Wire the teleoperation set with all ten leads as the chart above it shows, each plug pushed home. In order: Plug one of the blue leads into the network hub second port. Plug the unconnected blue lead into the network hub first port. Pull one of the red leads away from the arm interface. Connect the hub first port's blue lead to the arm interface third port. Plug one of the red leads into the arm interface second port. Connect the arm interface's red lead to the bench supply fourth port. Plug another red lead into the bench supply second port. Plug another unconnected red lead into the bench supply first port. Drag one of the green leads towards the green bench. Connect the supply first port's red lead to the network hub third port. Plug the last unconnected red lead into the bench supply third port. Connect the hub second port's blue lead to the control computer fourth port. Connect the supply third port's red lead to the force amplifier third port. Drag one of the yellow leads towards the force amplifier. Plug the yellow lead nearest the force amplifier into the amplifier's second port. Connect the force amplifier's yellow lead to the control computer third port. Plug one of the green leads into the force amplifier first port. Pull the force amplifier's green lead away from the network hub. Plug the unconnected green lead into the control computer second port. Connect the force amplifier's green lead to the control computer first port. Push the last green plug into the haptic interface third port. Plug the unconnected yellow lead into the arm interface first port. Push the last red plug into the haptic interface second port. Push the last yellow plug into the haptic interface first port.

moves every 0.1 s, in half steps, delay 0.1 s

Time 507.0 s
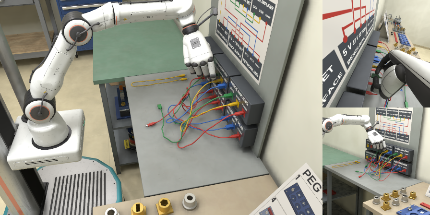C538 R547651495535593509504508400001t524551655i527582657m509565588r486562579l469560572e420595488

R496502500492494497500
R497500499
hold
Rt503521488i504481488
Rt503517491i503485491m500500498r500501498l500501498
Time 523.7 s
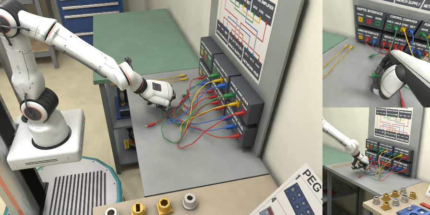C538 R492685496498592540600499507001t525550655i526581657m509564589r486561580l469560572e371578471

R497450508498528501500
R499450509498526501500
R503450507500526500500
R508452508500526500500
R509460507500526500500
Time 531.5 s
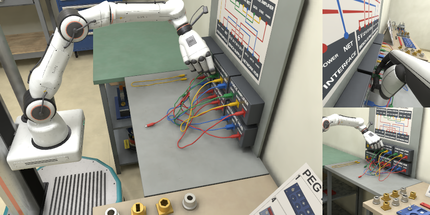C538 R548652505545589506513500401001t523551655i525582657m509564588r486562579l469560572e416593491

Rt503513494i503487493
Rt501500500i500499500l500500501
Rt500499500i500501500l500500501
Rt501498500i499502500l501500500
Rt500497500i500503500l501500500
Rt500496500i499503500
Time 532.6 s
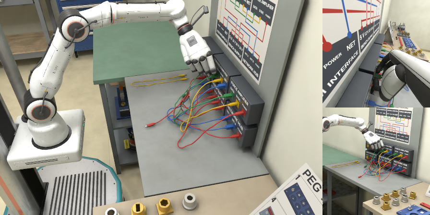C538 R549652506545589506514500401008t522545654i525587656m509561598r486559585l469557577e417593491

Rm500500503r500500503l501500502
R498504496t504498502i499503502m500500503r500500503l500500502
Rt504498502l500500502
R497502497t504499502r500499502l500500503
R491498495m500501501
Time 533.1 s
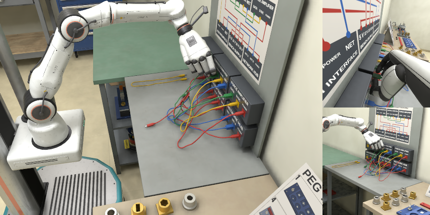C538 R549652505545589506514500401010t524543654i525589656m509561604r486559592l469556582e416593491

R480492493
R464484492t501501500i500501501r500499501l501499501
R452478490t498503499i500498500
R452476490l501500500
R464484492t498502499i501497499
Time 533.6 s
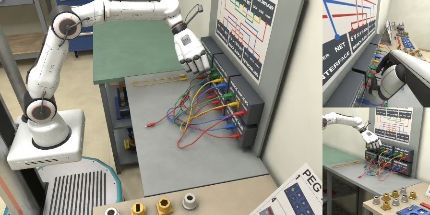C538 R542649504546589506514500401011t527544655i524591658m509562605r486557594l470555585e410588489

Ri500498499
R497498497
R499498498
hold
hold
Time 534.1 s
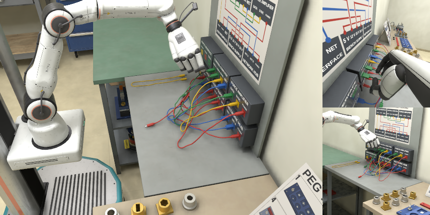C538 R537648503545589506514500401008t525546654i525588657m509562605r486557594l470556585e406586487

R481494506498488505500
R464490511497474512500
R456486515497470512500
R456490515497470514500
R459494516497472514500
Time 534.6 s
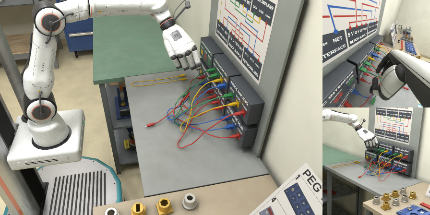C538 R529646506536592511531499405008t525546654i525588657m509562605r486557594l470556585e399583484

R465498515497474512500
R474502511494472511500
R482502508491470508500
R485504504492470508500
R485504506492470508500
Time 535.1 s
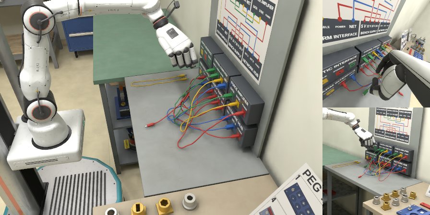C538 R521647510523596513557498418008t525546654i525588657m509562605r486557594l470556585e392581481

R487504506490470507500
R487506506490470507500
R485506506492470508500
R486508508492470508500
R486508508492470506500
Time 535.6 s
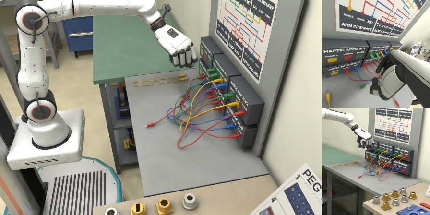C538 R517649512512599509578496438008t525546654i525588657m509562605r486557594l470556585e387579479

R486510508492470506500
R488510507490470507500
R490510507490470507500
R492510506492470508500
R491512504492470508500
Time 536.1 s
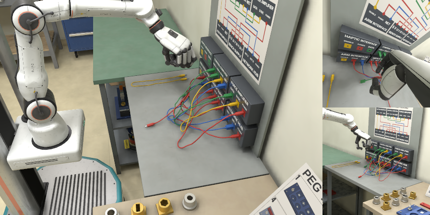C538 R514652514504600501593497464008t525546654i525588657m509562605r486557594l470556585e385579478

R493512503492470506500
R493514505489468505500
R496520506487468501500
R498526505487470495500
R500528504488472492500
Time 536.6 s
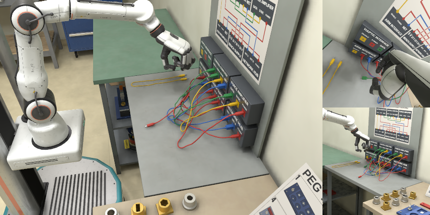C538 R513658515501600490600498494008t525546654i525588657m509562605r486557594l470556585e385579477

R503528503488472492500
R506532499488472492500
R510532498486472493500
R510530498486472493500
R507528497489472494500
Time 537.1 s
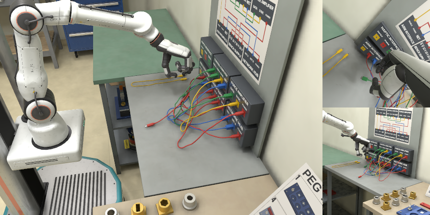C538 R515666515512597479597492522008t525546654i525588657m509562605r486557594l470556585e384579477

R507530495491478495500
R506532493494486496500
R504536494
R501536493
R498522496
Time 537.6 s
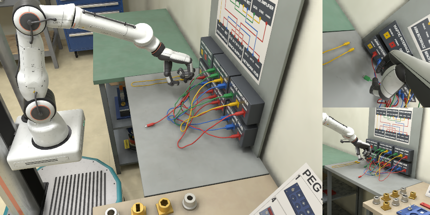C538 R518675514519595474593492536008t525546654i525588657m509562605r486557594l470556585e386579477

hold
R497498499
hold
R499502498
R501518502497498508500
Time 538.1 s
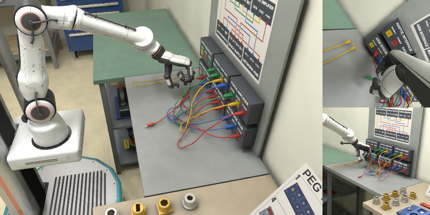C538 R518677514519595475593491536008t525546654i525588657m509562605r486557594l470556585e387579478

R502536506496498515500
R505542507496498515500
R505534502496498511500
R506524498
R506520493
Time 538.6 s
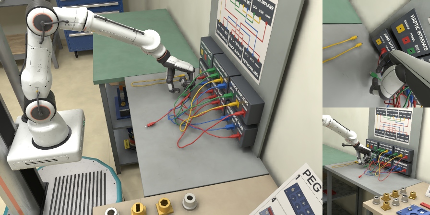C538 R518687515509595471592503538008t525546654i525588657m509562605r486557594l470556585e395582481

R507516491500500500500
R504512489
R503508488
R503506486i500499499
hold
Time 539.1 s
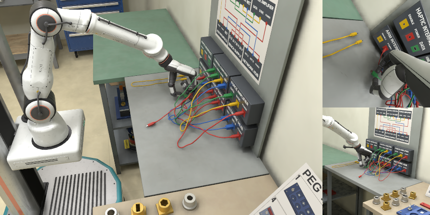C538 R520690513509595471592503538008t525546654i525588657m509562605r486557594l470556585e398582481

R499502494i500499500
Rm499500501
hold
Ri500499500
hold
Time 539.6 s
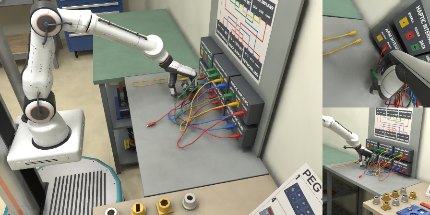C538 R521690512509595471592502538007t525546654i525588656m508562606r486557594l470556585e398583481

hold
hold
Ri500499501
hold
hold
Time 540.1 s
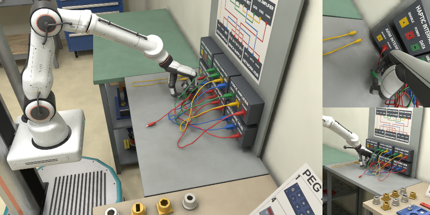C538 R521690512509595471592502538007t525546654i525587657m508562606r486557594l470556585e398583481

Rm501500500
R497500499
R497500499500500500500
R503500501503496492500i500500499m500500499
R506502504505494487500
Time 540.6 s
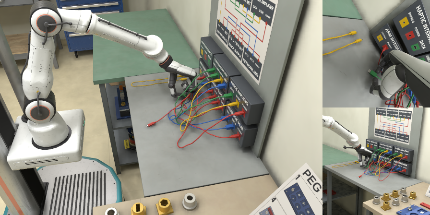C538 R521690512510595471592502539007t525546654i525587657m509562606r486557594l470556585e398583481

R504504505507492486500
R500506504505490487500
R498506501503494492500m499500501
R497506499i500501500
R497504499
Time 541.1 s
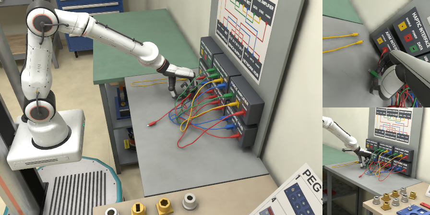C538 R522692513522595476589490544007t525546654i525587656m509561605r486557594l470556585e396582480

Ri499501501
Ri499501501
hold
Rm500501501
R496498506
R492498512
R491498515
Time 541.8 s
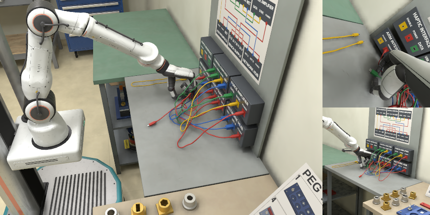C538 R522693514522595477589491544008t525546654i525588657m509562606r486557594l470556585e396582480

R492498512
hold
R496498502m500500499
Ri500499499
hold
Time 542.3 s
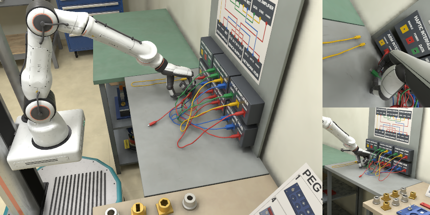C538 R520692516521595476589491544008t525546654i525588657m509562605r486557594l470556585e395582480

R500498500
R496496506t500503499i500497499m500500499r500500499l500500499
R492496512t500501500i500499500m500500501r500501500l500499500
R492496512t500503499i500497499m500500499r500500499l500500499
R495498509t500500501i500500501m500500501r500500501l500500501
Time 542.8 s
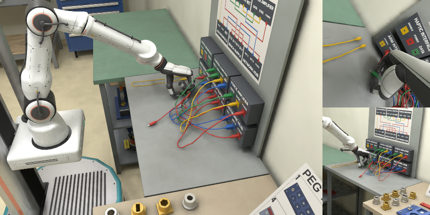C538 R520692518521595477589491544005t525547654i525586656m509562605r486557593l470555584e395581480

Rt500502499i500498499m500500499r500500499l500500499
Rt500499501i500501501m500500501r500500501l501500501
R497500499
hold
hold
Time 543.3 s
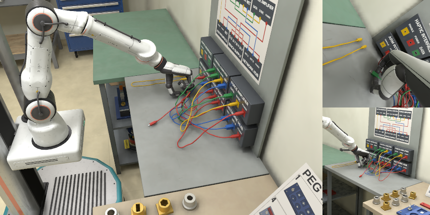C538 R519692519521595477589491544005t525547655i525586657m509561605r486557594l470555585e395581481

Rt500502500i500499500
Rt500505500i501495500
hold
Rt499500500i500499500
Rt500503498i500497498r500500499l500500499
Rt501507496i501493496m500500496r500500496l500500496
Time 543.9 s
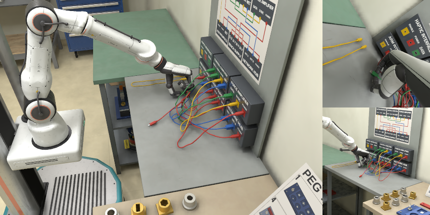C538 R519692519521595477589491544002t524550656i526584657m509562605r486557594l470555585e395581481

Rt501510495i501490495l501500496
Rt501509496m500500495r500500496l501501496
Rm500500495r500500496l501501496
Rr500500496
Rm500500496r500501496l500501497
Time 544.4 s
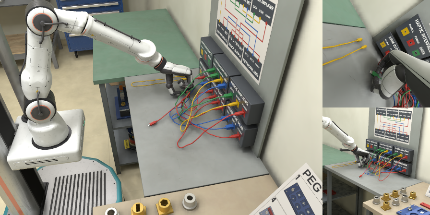C538 R519692519521595477589491544000t524551654i526583656m509562599r486557589l470556580e395581481

Rm500500496r500501496l500501497
hold
Rm500500496r499501496l500501497
hold
Ri502491496m500501497r499501497l500501498
